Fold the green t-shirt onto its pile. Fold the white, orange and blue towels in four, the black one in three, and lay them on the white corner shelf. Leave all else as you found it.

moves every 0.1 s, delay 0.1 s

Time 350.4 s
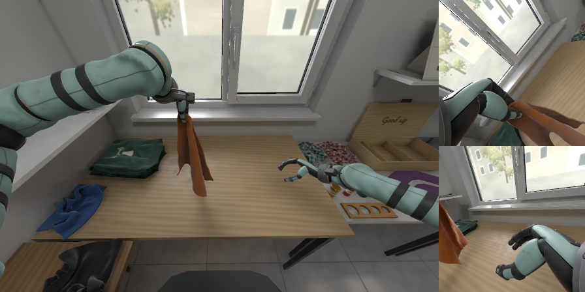C541 R561611339419558496495499600043t513512604i517567605m503567605e630568253 L473556351502599510487510401000t512471606i515460605m506461606e399534300 E500540

R499495499499500508500 L501473488499500500500
R499496499499500507500 L500478491
R499497499499500505500 L499484493499500500500
L499491496
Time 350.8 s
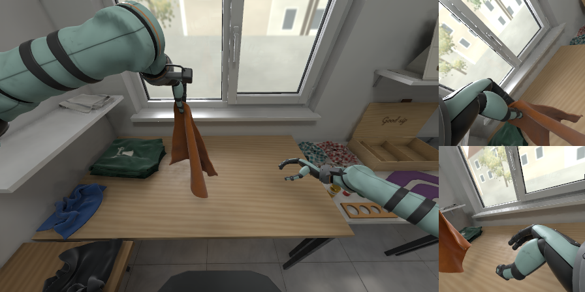C541 R561609339412548495495500600043t513512604i517567605m503567605e629574251 L473545346501600509487509401000t512471606i515460605m506461606e400525298 E500540

hold
hold
hold
hold
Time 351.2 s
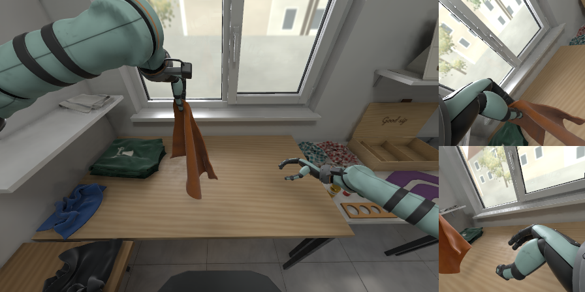C541 R561609339412547495495500600043t513512604i517567605m503567605e628575251 L473544346501600509487509401000t512471606i515460605m506461606e401524298 E500540

L498498498
L498499498
R498499498 L498499498
hold
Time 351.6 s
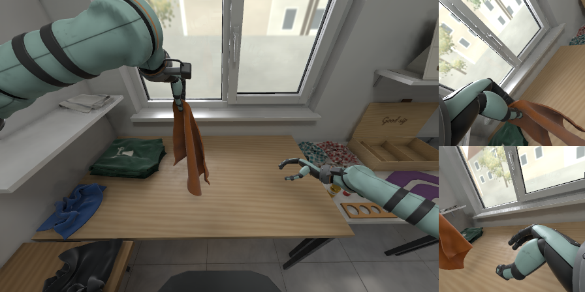C541 R561609339412547495495500600043t513512604i517567605m503567605e628575251 L473544346501600509487509401000t512471606i515460605m506461606e400524298 E500540

R499498499
hold
hold
hold
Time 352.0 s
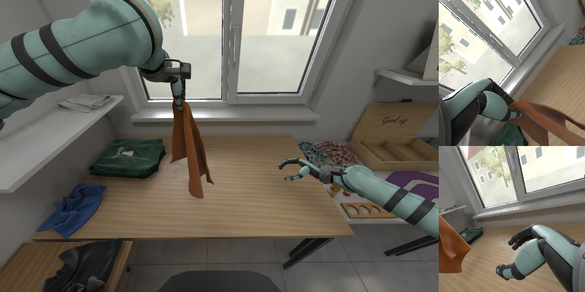C541 R561609339412547495495500600043t513512604i517567605m503567605e628575251 L473544346501600509487509401000t512471606i515460605m506461606e400524298 E500540

hold
hold
hold
hold
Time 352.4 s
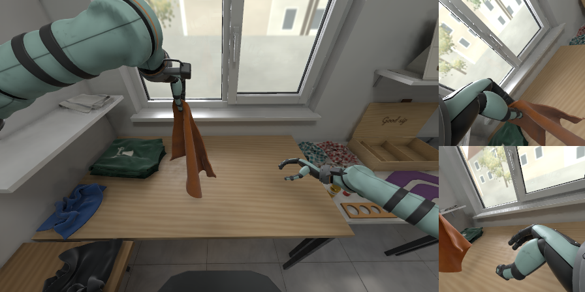C541 R561609339412547495495500600043t513512604i517567605m503567605e628575251 L473544346501600509487509401000t512471606i515460605m506461606e400524298 E500540

hold
hold
hold
hold
